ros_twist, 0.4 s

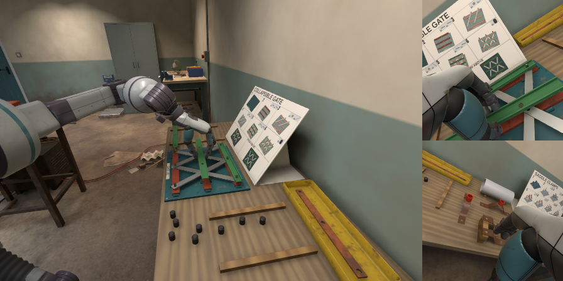R 630 -172 171, 0 0 -100, 100 0 0, 119, tips 21 -14 152, 30 130 154, 6 130 155. L 671 429 63, 6 2 -100, -94 -33 -6, 19, tips 21 -37 153, 34 -76 155, 9 -77 154. Camera 826 -196 424, -16 89 -43, 99 17 -2

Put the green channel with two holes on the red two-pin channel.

right_twist: {linear: {x: 0.000, y: 0.000, z: 0.000}, angular: {x: 0.00, y: 0.00, z: 0.00}}
right_gripper: {position: 0.119}
right_thumb: {thumb_x: 0.000, thumb_y: 0.000, thumb_z: 0.000}
right_index: {index_x: 0.000, index_y: 0.000, index_z: 0.000}
right_middle: {middle_x: 0.000, middle_y: 0.000, middle_z: 0.000}
left_twist: {linear: {x: 0.003, y: -0.014, z: -0.001}, angular: {x: 0.00, y: 0.00, z: 0.00}}
left_gripper: {position: 0.004}
left_thumb: {thumb_x: 0.000, thumb_y: 0.000, thumb_z: 0.000}
left_index: {index_x: 0.000, index_y: 0.000, index_z: 0.000}
left_middle: {middle_x: 0.000, middle_y: 0.000, middle_z: 0.000}
